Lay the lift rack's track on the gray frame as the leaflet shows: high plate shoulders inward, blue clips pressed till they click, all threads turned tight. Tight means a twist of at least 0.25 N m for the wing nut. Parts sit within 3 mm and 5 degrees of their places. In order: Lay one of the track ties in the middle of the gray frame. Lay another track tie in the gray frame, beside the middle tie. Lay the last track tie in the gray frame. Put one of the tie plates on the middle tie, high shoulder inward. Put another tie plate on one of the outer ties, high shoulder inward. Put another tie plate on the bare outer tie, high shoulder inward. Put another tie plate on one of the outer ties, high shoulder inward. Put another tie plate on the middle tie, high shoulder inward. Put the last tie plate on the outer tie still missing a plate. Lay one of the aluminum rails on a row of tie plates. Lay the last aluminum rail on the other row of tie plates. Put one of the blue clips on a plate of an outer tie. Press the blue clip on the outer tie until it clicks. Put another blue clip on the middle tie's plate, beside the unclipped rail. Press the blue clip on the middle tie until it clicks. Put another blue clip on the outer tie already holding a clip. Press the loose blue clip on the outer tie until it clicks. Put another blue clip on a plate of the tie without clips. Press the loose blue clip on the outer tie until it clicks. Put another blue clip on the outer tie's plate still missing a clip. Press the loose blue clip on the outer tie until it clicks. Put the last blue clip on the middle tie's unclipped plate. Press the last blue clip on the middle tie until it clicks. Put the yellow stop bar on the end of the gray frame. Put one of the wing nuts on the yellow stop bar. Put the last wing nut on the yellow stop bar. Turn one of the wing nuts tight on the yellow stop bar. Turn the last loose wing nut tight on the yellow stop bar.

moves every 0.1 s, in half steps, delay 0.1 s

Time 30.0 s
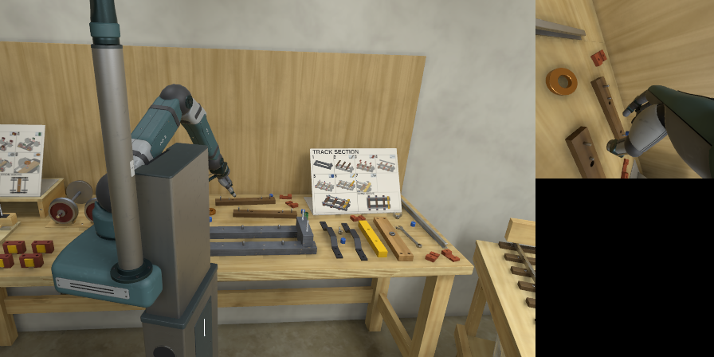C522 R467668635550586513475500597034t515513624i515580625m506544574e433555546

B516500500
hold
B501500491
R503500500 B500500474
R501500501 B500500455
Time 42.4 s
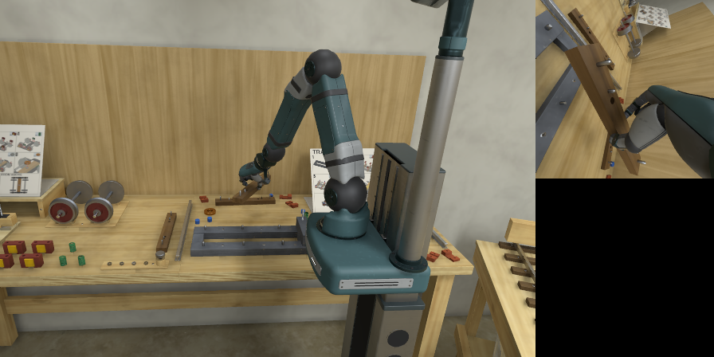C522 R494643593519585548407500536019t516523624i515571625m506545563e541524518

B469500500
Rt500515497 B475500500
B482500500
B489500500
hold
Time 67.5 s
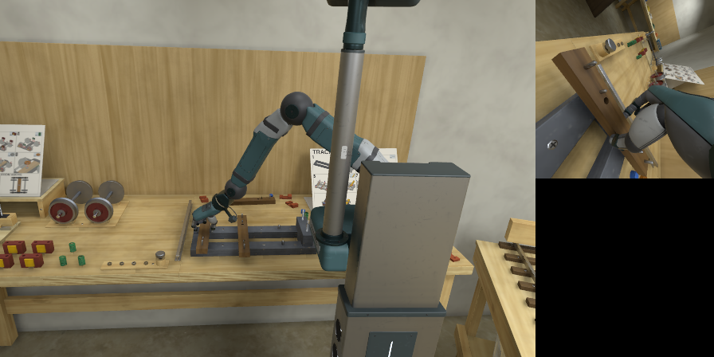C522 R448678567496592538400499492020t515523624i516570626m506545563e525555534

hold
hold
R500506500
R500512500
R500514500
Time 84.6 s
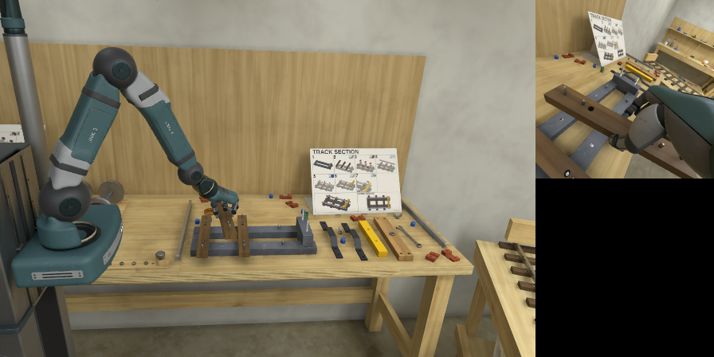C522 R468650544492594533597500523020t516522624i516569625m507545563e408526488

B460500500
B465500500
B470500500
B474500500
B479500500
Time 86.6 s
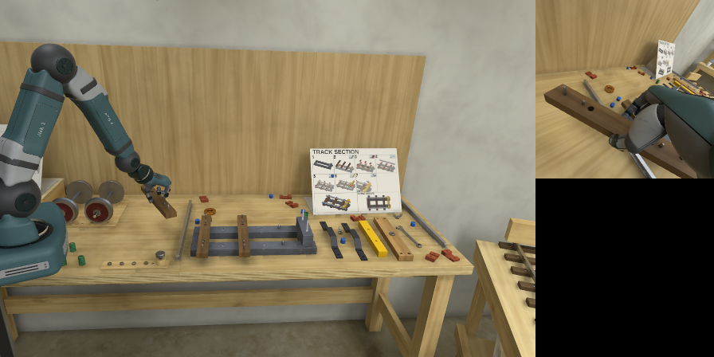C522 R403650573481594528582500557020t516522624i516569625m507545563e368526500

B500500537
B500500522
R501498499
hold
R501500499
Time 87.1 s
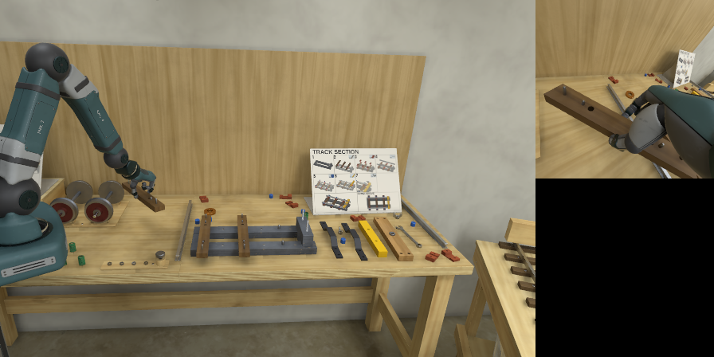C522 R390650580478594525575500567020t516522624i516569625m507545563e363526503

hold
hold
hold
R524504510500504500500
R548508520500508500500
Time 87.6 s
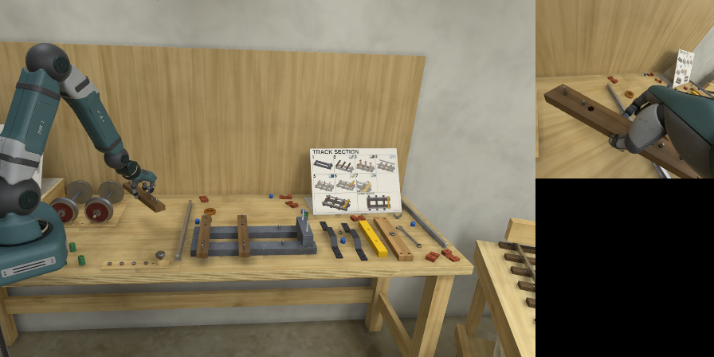C522 R390650580478594525575500566020t516522624i516569625m507545563e363526503

R573514529500512500500
R589516530500514500500
R597516527500514500500
R603516524501514499500
R606516519501514499500
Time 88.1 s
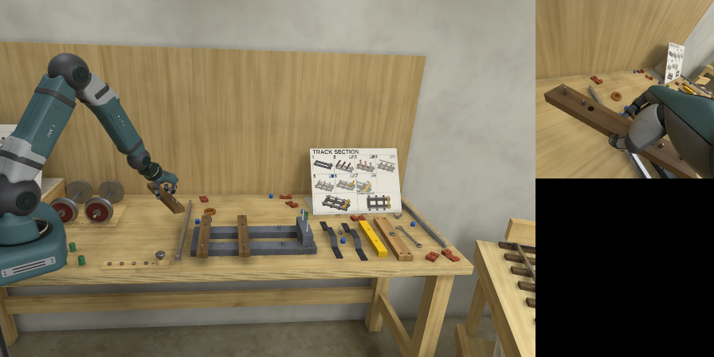C522 R411654588481594527582500557020t516522624i516569625m507545563e372532510

R607514515500516500500
R606514510500516500500
R607514506501514499500
R609514502500514497500
R609514499500514497500
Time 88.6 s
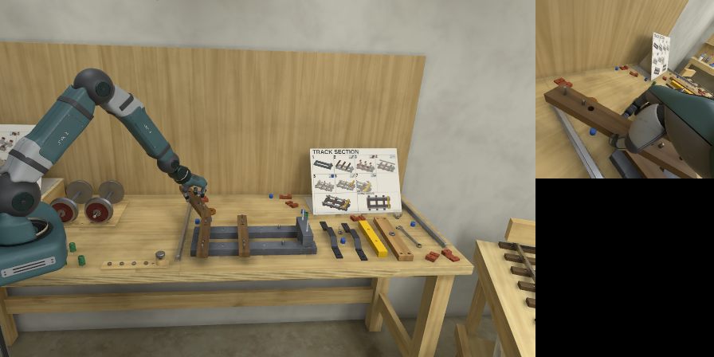C522 R439658592485594529589500546020t516522624i516569625m507545563e385542515

R608514495501514499500
R608514489501514499500
R608514486501514499500
R606514482500514500500
R605512478500514500500
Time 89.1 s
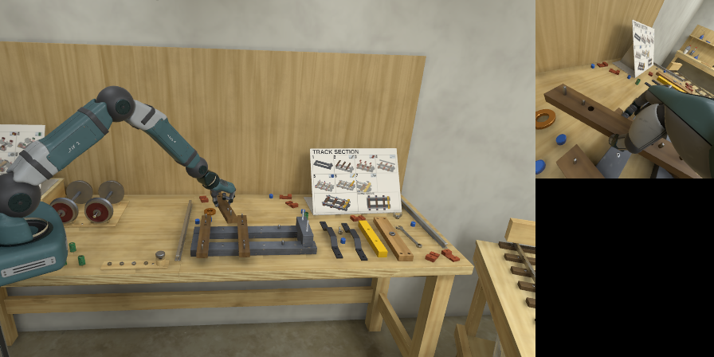C522 R466662591489594531594500534020t516522624i516569625m507545563e398553517

R605512475500512497500
R605514472500512497500
R602516469501514499500
R599518466501514499500t502517496i501485497
R599520464501512499500
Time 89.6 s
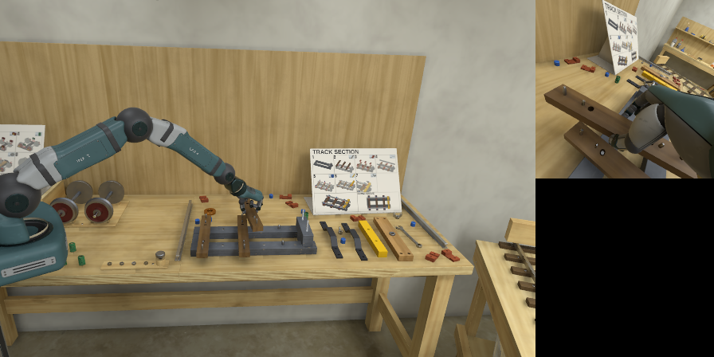C522 R493666585493595532597500523020t516522624i516569625m507545563e410567515

R598520459499512499500
R596520458499512499500
R591520458501512499500
R579518461501510499500
R560518469500508497500
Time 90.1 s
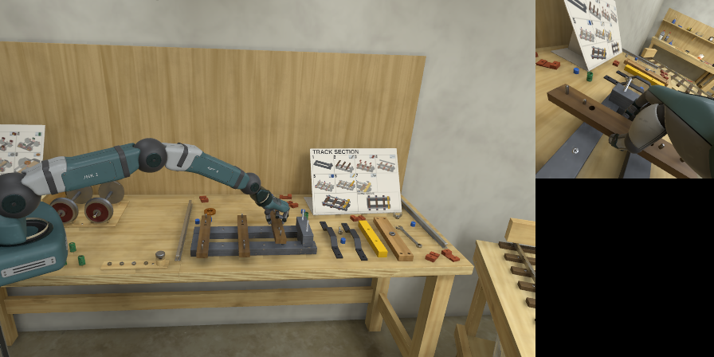C522 R518672575496595532599500512020t516522624i514570626m507545563e420588511

R540516478
R521510487
R507502496501502499500
hold
hold
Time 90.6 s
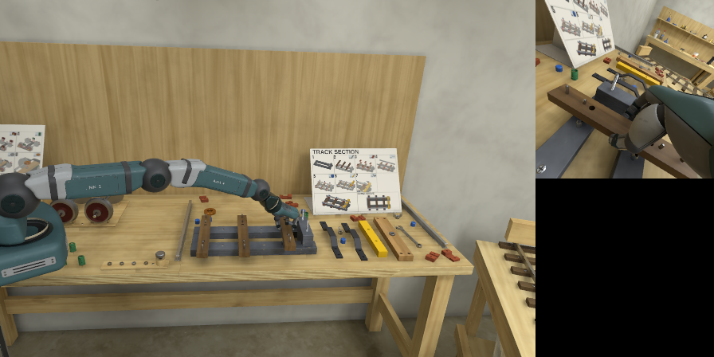C522 R525675571498595532600499509020t516522624i514570626m507545563e423602508

hold
Rt500516496
R497500500
R492502503499498499500
R486502506500496497500i503484495
R484502507
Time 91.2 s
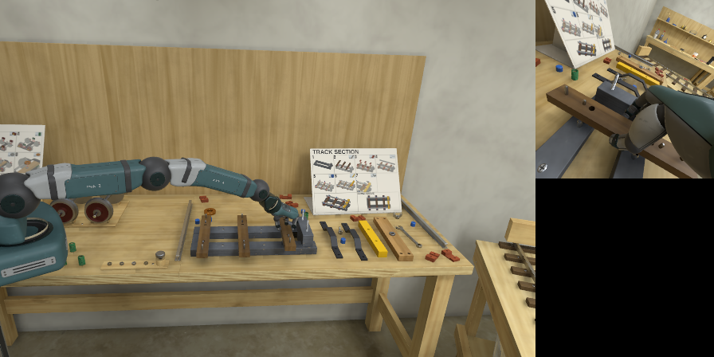C522 R525676571498595532600498509020t515523624i514570626m507545563e423600509

R484502504500498497500
R484504504499496499500
R489502506
R494500503
hold
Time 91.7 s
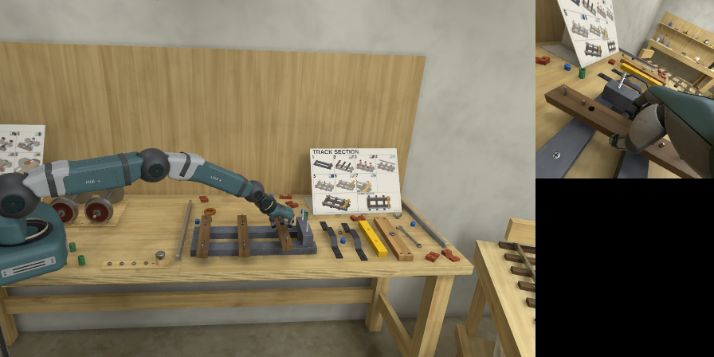C522 R521676573499595532599497512020t515522624i515570625m507545563e422595510

hold
hold
R500500500503504503500
R500502500503506506500
R500502500503506506500
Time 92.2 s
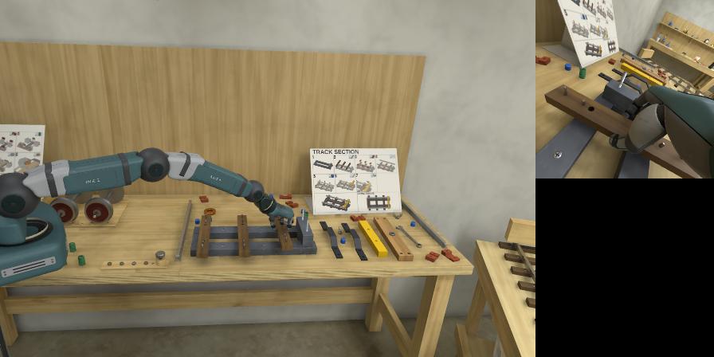C522 R521677573499595532599497511020t515522624i515570625m507545563e422595510

R500502500
R500502500
R501504499
R501506499
R500506500
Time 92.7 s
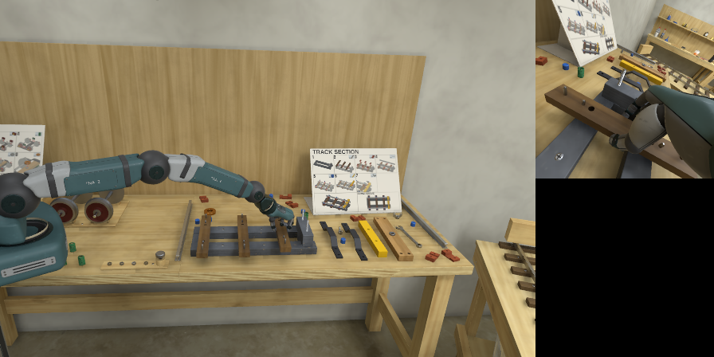C522 R521678573497594534600500509020t515522624i515570625m507545563e422596510

hold
hold
hold
R500506500
R500514500
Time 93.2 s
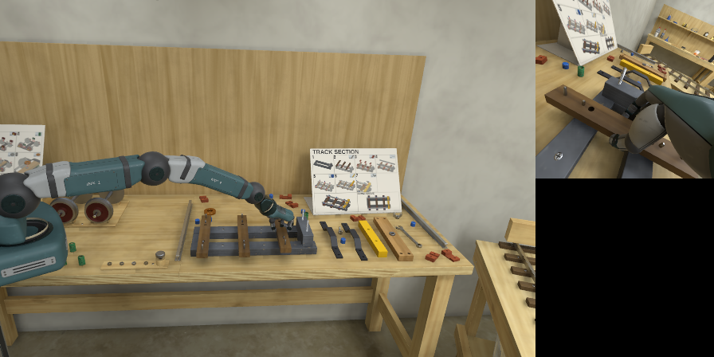C522 R521679573497594534600500509020t515522624i515570625m507545563e422597510

R500518500
R500512500
R500508500
hold
hold
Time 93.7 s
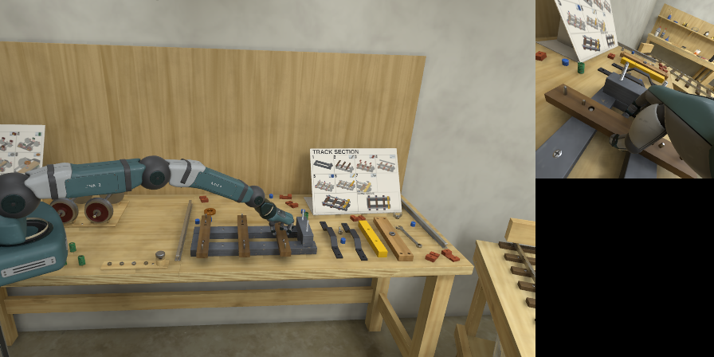C522 R521682573497594534600500509020t515522624i515570625m507545563e422601510

Rt501512498i502488498
Rt500504499i500496499
Rt500499500i500501500
Rt500497500i500503500
Rt500495500i500505500
R499500499t500492500i500508500m500499505
R500486497t500495500m500500506
R499474490501502499500t500500501i500501500m500500506
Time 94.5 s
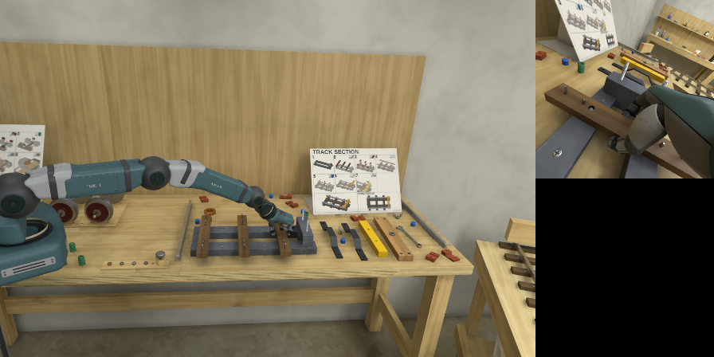C522 R521682573497594534600500509028t515517624i515576625m507544564e422601510

R493468470504506499500t500502500m500500506
R487466448507512499500m500499505
R479462425510518499500
R472462412513522499500
R468464405514524500500
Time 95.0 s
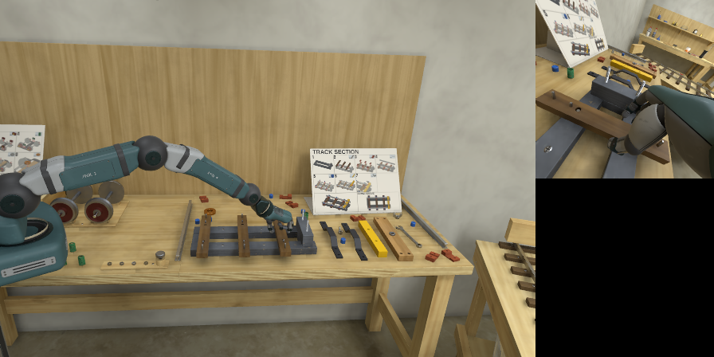C522 R519674563502592538600498501029t515516624i515577625m507543573e422582506

R465472405514524500500
R462482402516524499500m500500501
R459490402516524499500
R455494404516526499500
R454496405516526499500
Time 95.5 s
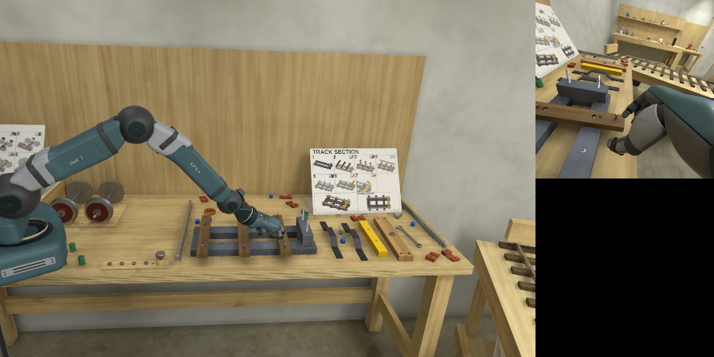C522 R510667539513586549598497478028t515517624i515577625m507543574e417561495

R454498411514524497500
R456498422514522497500
R462500439511518497500
R472500455507512499500
R485500476503506500500
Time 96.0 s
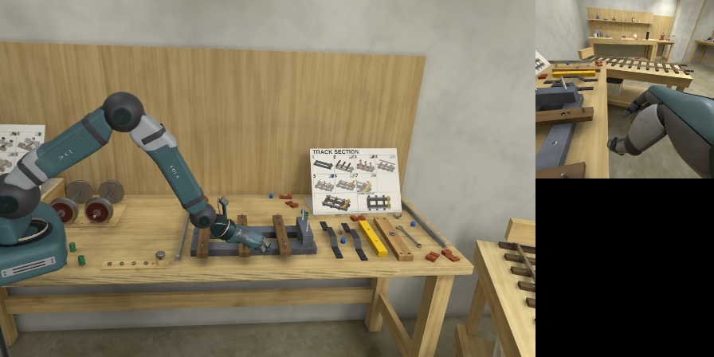C522 R498666518527578557591499458028t515517624i515577625m507543574e414551486

hold
hold
R501500501500500500500
B500500501
B502500506
B507500516
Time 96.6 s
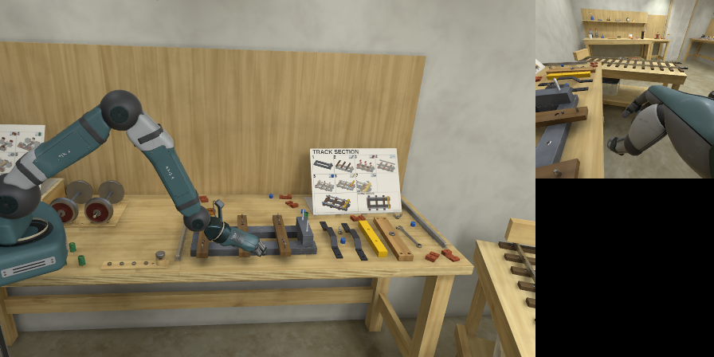C522 R497666515528577557590500456028t515517624i515577625m507543575e413550485

B513500529
B517501540
R500502503 B521501551
R499500501 B525501559
B529502566
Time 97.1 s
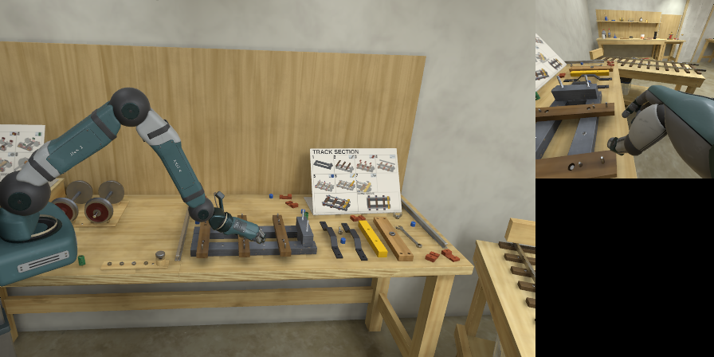C522 R495666537521577560594500467028t515517624i515577625m507543575e415551498

B531502573
R500500503 B533502577
B534503579
R499500501 B535503581
B534503579
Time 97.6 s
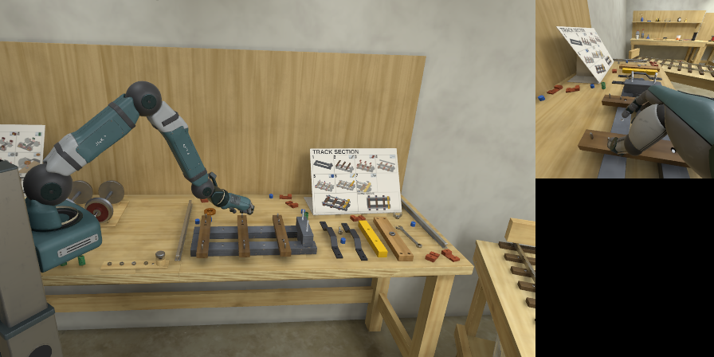C522 R480666588505577564600500493028t515517624i515577625m507543575e414551529

B533502575
B531502571
B528502566
B525502559
R500498497 B521501548
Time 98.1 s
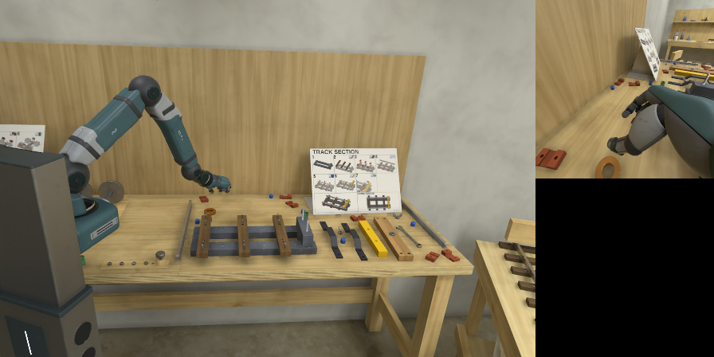C522 R452666634487577562598500520028t515517624i515577625m507543575e405551559

B516501537
R501500499 B511501526
B506501516
R501498499
hold
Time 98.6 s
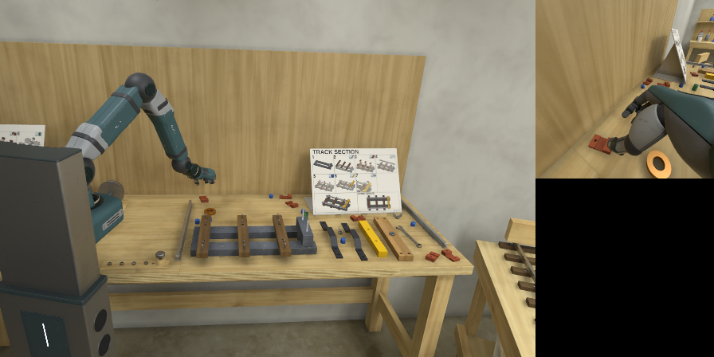C522 R436666652480577560595500532028t515517624i515577625m507543575e398551572

hold
hold
hold
hold
R506518497 B500500500
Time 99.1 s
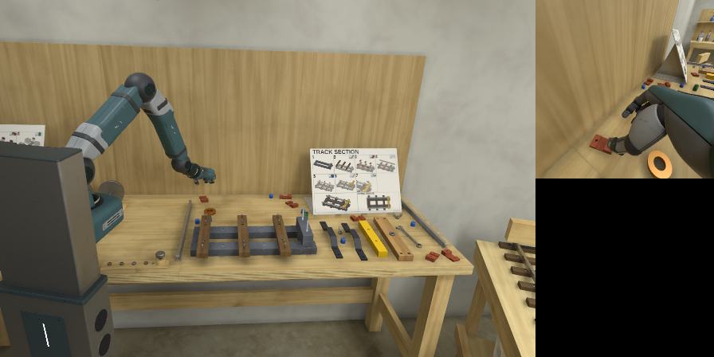C522 R436666652480577560595500532028t515517624i515577625m507543575e398550572

R510538496500502500500
R511552494
R511554494500502500500
R510548493
R507538496500502500500
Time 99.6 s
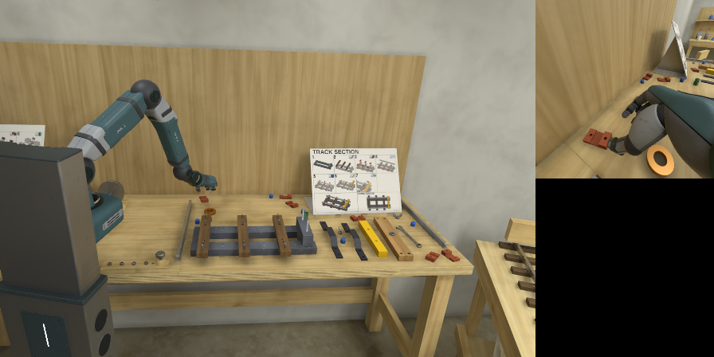C522 R438675651481577560595500531028t515517624i515577625m507543575e401557575

R506520497
R503506500
hold
hold
R496506510500498500500
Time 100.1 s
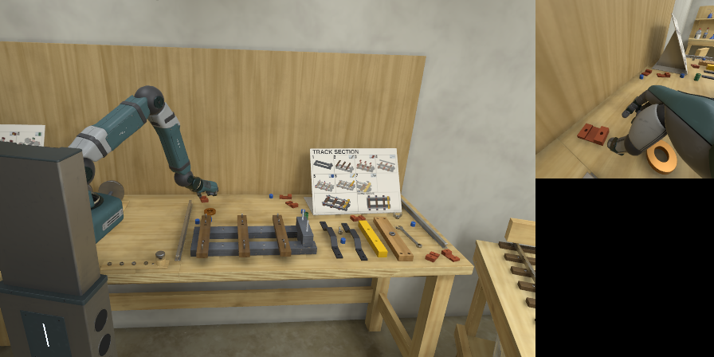C522 R439680651481577561595500530028t515517624i515577625m507543575e403561577

R491510520500496500500
R487514524500496500500
R489514525500496500500
R489514523500496500500
R489514523500496500500
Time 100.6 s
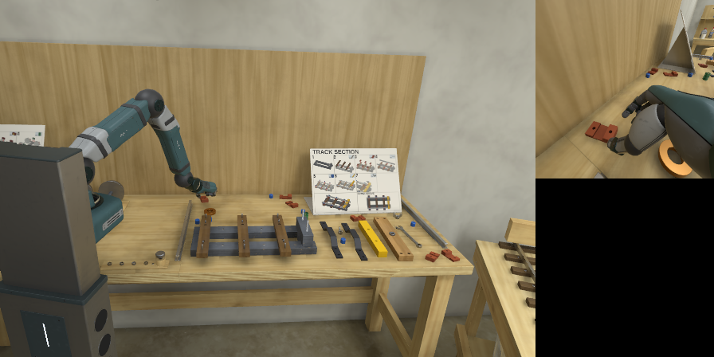C522 R436683656479577560594500533028t515517624i515577625m507543575e402565580

R489516520500496500500
R490518518
R494522511
R499526504
R500518500500500500500
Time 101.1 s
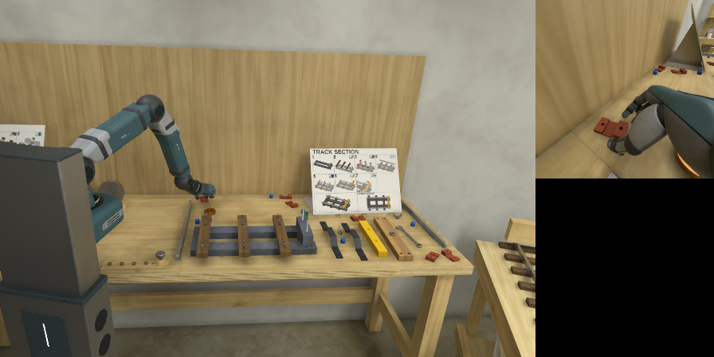C522 R434688660478577559593500535028t515517624i515577625m507543575e401570583

hold
hold
Rt500505500i500495500
hold
Ri500495500
Rt500504500i500495500
